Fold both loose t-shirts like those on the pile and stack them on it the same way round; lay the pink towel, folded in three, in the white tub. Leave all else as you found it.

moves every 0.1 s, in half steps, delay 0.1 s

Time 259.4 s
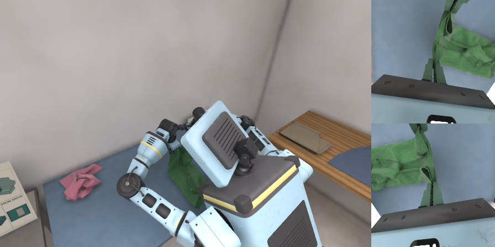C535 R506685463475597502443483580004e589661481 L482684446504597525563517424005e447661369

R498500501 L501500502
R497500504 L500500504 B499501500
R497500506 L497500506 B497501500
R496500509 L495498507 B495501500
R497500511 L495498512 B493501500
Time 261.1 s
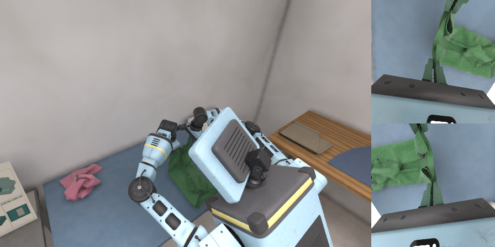C535 R506685463475597502442484580004e592660464 L482684446505597525562516424005e461659363

R489500526 L488498529 B484504500
R489500526 L489500526 B486503500
R489500526 L489500526 B487503500
R491500525 L489502526 B488503500
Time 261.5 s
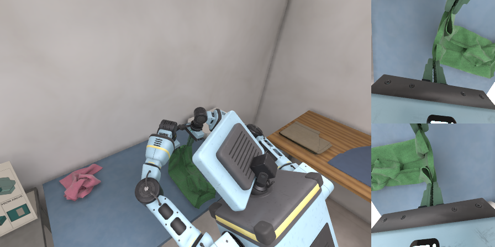C535 R506685462475597502443483580004e592659457 L482684446505597525562517424005e468658361

R490500521 L490500521 B488503499
R490498516 L491498518 B490503500
R495500516 L492500515 B491502500
R494500514 L493502513 B493502500
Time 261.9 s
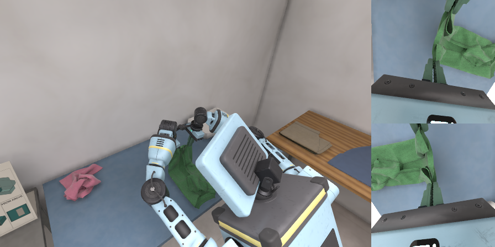C535 R507685462475597502443483580004e592659450 L483684446505597525562517424005e474657360

R497500511 L497502511 B495501500
R497500506 L497500506 B497501500
L497500504
hold
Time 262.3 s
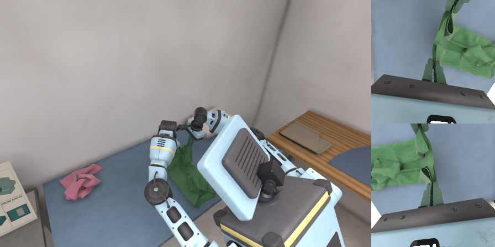C535 R507685462475597502443483580004e592659448 L483684446505597525562517424005e476657360

hold
hold
R501498497 L501496497
R505484488503500501500 L507478487503500501500
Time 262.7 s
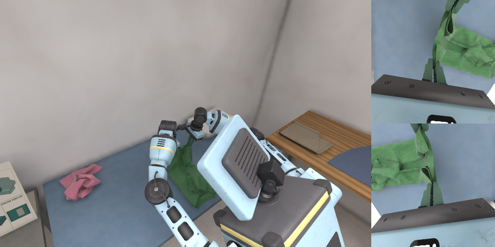C535 R506685463475597502443483580004e591659448 L482684446505597525562517424005e476657360

R510470479505500504500 L514460475504498503500
R514466470505500504500 L516454467505498504500
R515472468505502504500 L519462463505498504500
R515482468505502504500 L519476463504498503500
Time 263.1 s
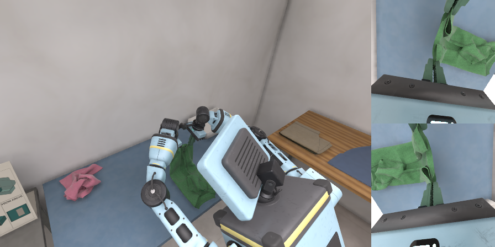C535 R508680459473596505443480580004e594657449 L485677442502596527563520425005e473654356

R517490464505500504500 L521484462505498502500
R523498461504500503500 L524494458505500502500
R524504458504500503500 L526504455504500503500e472506467
R524510456 L526512455502500504500e476504467
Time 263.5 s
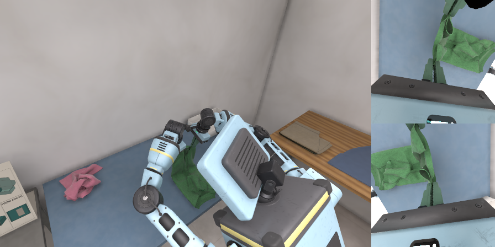C535 R512677451470595509445475580004e599657451 L489673433500595531563525426005e467655350

R527514452504502503500e521508510 L528514454504500503500
R529520451e523508510 L529520451e485506483
R529514451504500503500 L529514451503500501500e479510473
R527524452503500501500 L528526449503498501500
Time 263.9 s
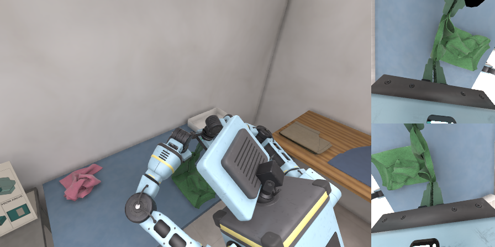C535 R518680441468594512446472579004e604659453 L495676423497594534563528427005e462656343

R525524453504500503500 L525528453504498503500
R524530456504500503500 L523532454
R524532456504500503500 L524534456504500503500
R524534458504502503500 L524536458
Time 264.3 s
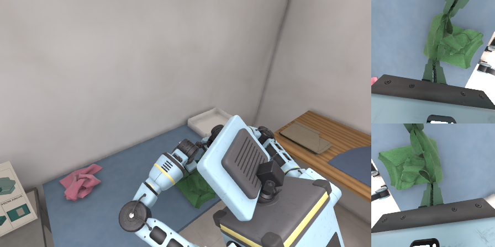C535 R524685431466593514447469579004e608661455 L501682413495593536563531429005e458659337

R524534463 L524538460503500501500
R522536468504500503500 L524540465504500503500
R521536471505500504500 L523540470505498504500
R520538474505500504500 L522542473504498503500
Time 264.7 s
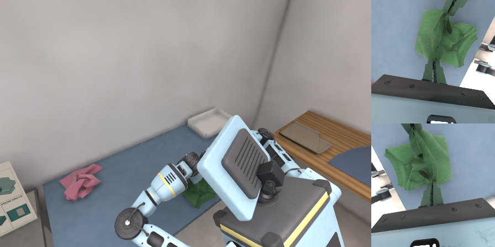C535 R529693422464592517448466578004e609665455 L506690404493592539562534430005e456664333

R519538476504502503500 L520542474504500503500
R516538478504502503500 L517540476504500503500
R513536482505500502500 L514538479504500503500
R512534485504500503500 L513538482504500503500e500510496
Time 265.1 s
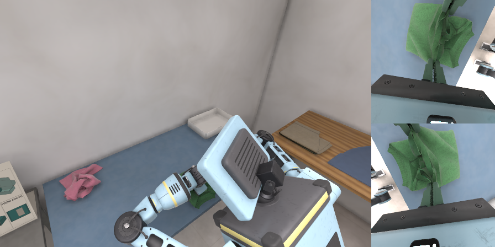C535 R533701417462590520450462578004e610669456 L510699399490590542562538432005e455668332

R511530486504502503500 L512536485504498503500e498512496
R511528487504502503500 L511532487504498503500
R510528488504500503500 L510532488
R508526489 L508528489502500504500
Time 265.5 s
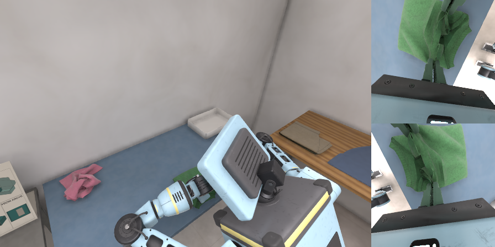C535 R535708414461589523451459577004e610673456 L513707396488589544562541433005e455672331

R506526490501500502500 L508528489504500503500
R507524492504500503500 L507528492
R504520495 L503524494503500501500
R503512496 L503514496
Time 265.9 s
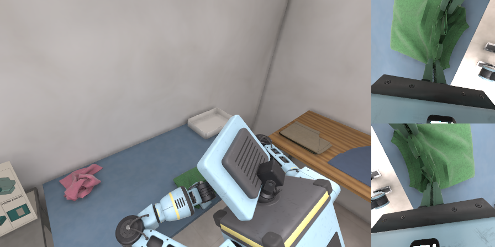C535 R537714412459588525452456576004e610676456 L514713394487588546561544434005e455676331

hold
R500500500
hold
hold
R503500496500500500510 L501500497498500501510
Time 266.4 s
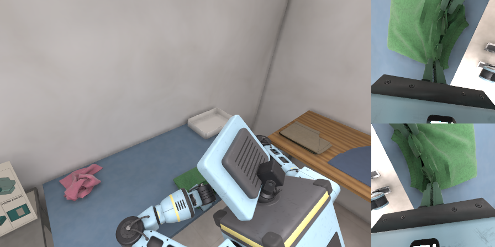C535 R537715411459588525452456576004e610677456 L515715393486588546561544434005e455677331

R504498495497500499516 L503500496497500499515
R505498493496500497500 L504498495496500497500
R507498492495500496503 L505496493495500496503
R510496488493498495500e499490498 L508496489493502495500
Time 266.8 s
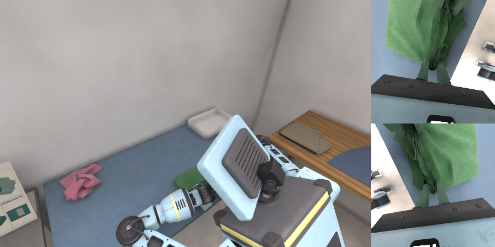C535 R538715410460589523451458577023e610677456 L515715392487589544562542433023e455677332

R511492486492498493503 L509494486492502493503
R510490488489498492500 L510492488489502492500
R506490490489498492503 L507490492489502492503
R502482499489498492500 L504482498489504492500
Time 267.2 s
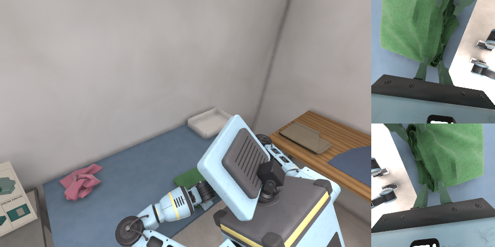C535 R540713407464592517448466579029e610675456 L517713390493592538563534430029e455676331

R496470505492498493503 L496470505492502493503
R492460511492498493500 L490462512492502493500
R488456515492498493500 L488456515492502493500
R485462519492498493500 L485460519491502496500
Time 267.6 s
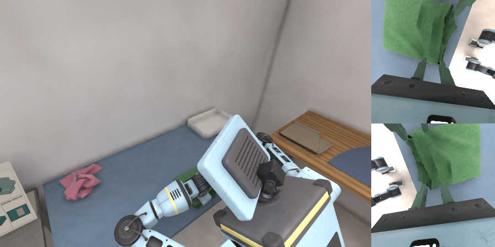C535 R539706409469595510445474580032e610673456 L516706391499595532563526427032e454673331

R484470522490498494505 L482470523491502496505
R482480525491498496500 L482480525493502495500
R481490528493498495500 L480490526493502495500
R477494530495498494500 L475494531493502495500e503494505
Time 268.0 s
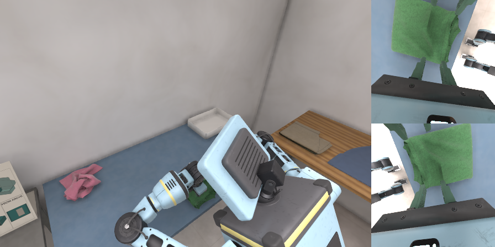C535 R536700414473596503443482580037e610670456 L513700396503596526563519424037e455670332

R476494535493498495504 L471496535493500495504
R474494541493498495500 L471496540493500495500
R472496546493498495503 L468496543495502494503
R468498551493498495500 L464496548495502494500
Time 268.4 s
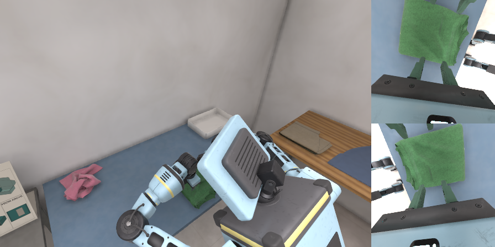C535 R530699422478597498441489580044e609670456 L507699404508598521562511423044e456669334

R465498554493498495500e484492495 L459498551494502497500
R462498558495498494500 L457498556494502497500
R461496563495500496504 L454498560494500497504
R458498567494500497500 L452498563493500495500
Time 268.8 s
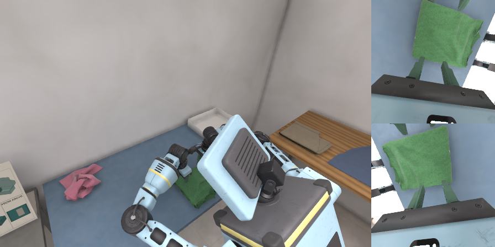C535 R522699434482598492439496579048e605669454 L498699415512598515561504421048e459669340

R461498563494498497500 L453500561494502497500
R476500540 L470500538
R491500514500500500500 L490500512500500500500
L500498500
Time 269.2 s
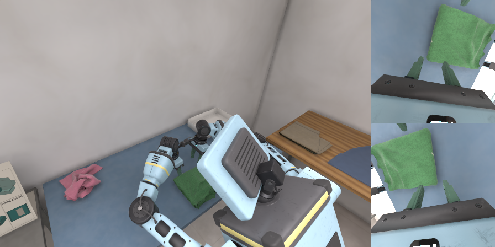C535 R516699445485598488439500579048e598668452 L490699425515598511561499421048e464668347

hold
R499502503 L499502503
R497518504498502496500 L498516505497502499500e503498505
R495532503495502494500 L496532509494504497500
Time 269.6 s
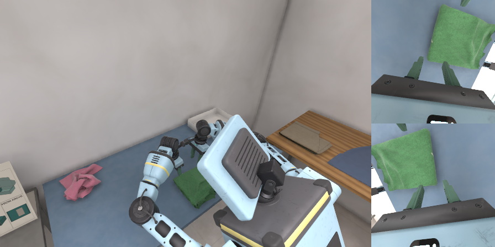C535 R516699445485598488439500579048e598668452 L490699425515598511561499421048e464668347

R495540503492502493500 L495538512493504495500
R495538503494502492497 L495538512493504495497
R496538502494502492500e490510494 L497534511494506497500
R497534504495502494500 L497534508494506497500
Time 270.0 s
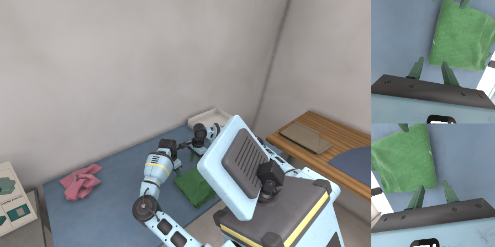C535 R515707445490598483440508580045e595672451 L489707428519598505558493419045e466671350

R497530504493502495500 L498532505494504497500
R498530501492502493500 L499530503494504497500
R500528500 L498528501496504497500
R500526500499500498500 L500526500497502499500
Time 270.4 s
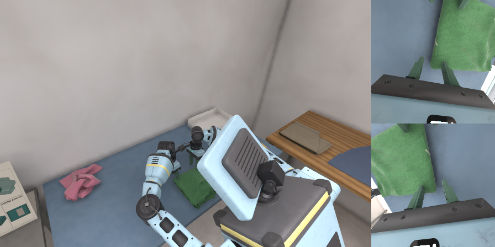C535 R514714446495597478442515580045e593675449 L489714429522598500554487417045e468674353

R500524500 L502524499
R500524500499500498500 L502522499499500498500
R500522500 L500522500
R500518500 L498518501
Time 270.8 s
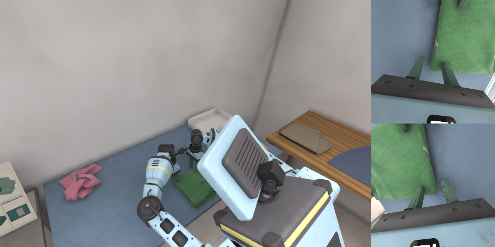C535 R514719446496597477442516580045e592678449 L489719429523597498554486417045e469677353

R500510500500498500500 L500512500
R500504500
hold
hold
R503504496497500499500 L501504497497500499500
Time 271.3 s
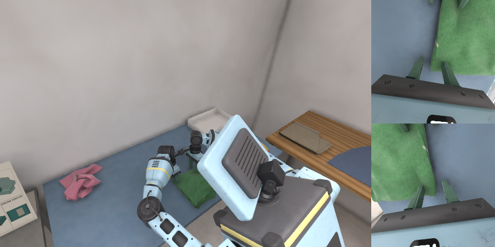C535 R514721446496597477442516580045e592679449 L489721429523597499554486417045e469678353

R503506494496500497492 L503506494495500498492
R505504493495500496500 L505506493494502497500
R507504492495498496489 L507504492495502496488
R505504493495498496500 L505504493495500496500
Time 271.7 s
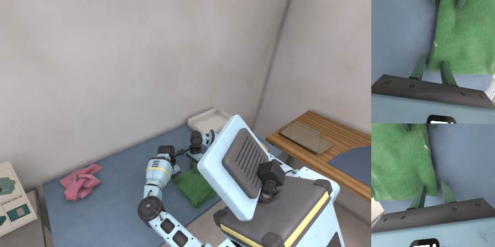C535 R515721445497597475442519579037e592679449 L489721428525597496553483417037e469678354

R505502493495500496490 L505504493496500497490
R505502493494500497490 L505504493496502497490
R505504493495498498490 L504506491495502496490
R503504494496498497500 L505506493495500496490
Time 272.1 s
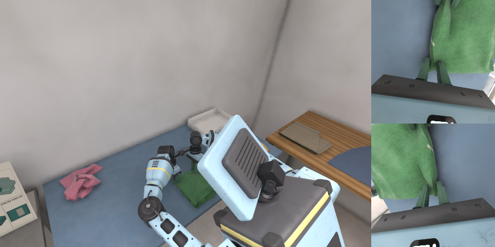C535 R516721443500596472442523578019e592680448 L491721426527596493552479417020e469679354

R504506495498500496494 L503508494496500497493
R503506496498500496494 L503508496497500499494
L501508497
L501508497497500499500
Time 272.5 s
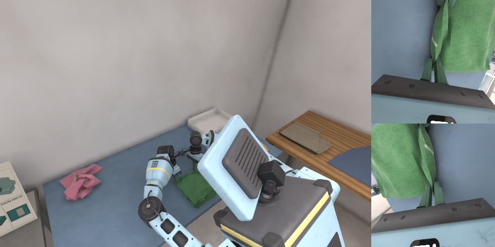C535 R517721442502595470442526577008e591680448 L491720425529595491551476418008e469679354

hold
hold
hold
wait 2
R501494497502500504500 L501496497504500503500
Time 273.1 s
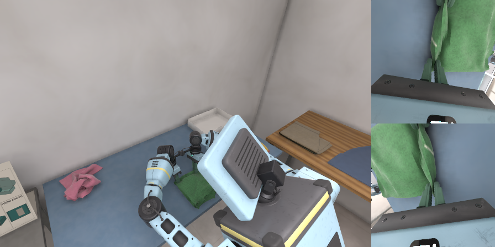C535 R517721442502595470442526577008e591680448 L492720425530595490551475418008e470679354

R503480496505500506500 L502482495507498505500
R503470496507500510500 L502474495508496507500e484482481
R503468496507500510500 L503468496507496505500
R504468498508502507500 L503466496509496504500
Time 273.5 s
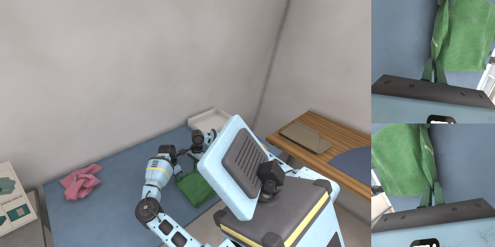C535 R517716441498596473441520578008e594679449 L492716424526596495554481418007e467677352

R504470498508500507500e518482509 L503470496509496504500
R502480499e514484506 L501482497
R502492499501500502500
R500500500
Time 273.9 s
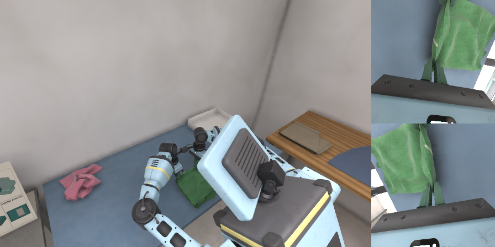C535 R518711441493597478440514579008e597675451 L492711423524597500556487418007e465675349

hold
R502496499 L501496497501500502500
R505478493505500504500 L506476490506498503500
R509454486511500508500 L512454485511496508500
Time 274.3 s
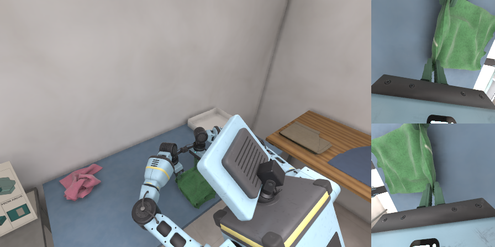C535 R518711441493597478440514579008e597675451 L493710423523597501556488418007e465674349

R512442485514502511500 L513444482512494510500
R512442485513502511500 L513444482512494510500
R511444490512500510500 L511442486512496510500
R507440492512500510500 L508442489511496508500e494466488
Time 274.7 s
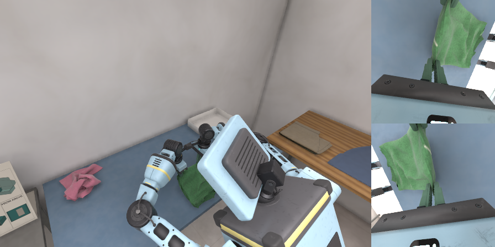C535 R521699438485598487440501580007e601670453 L495698419516598511560499420007e462670345

R503440494514500509500 L505442493511494508500e495460487
R503440496514500509500 L504442495512494510500e498466492
R502438499514502511500e509462500 L502440499515496512500e501468493
R501440502515504512500e511462499 L500440500517496511500e501470493
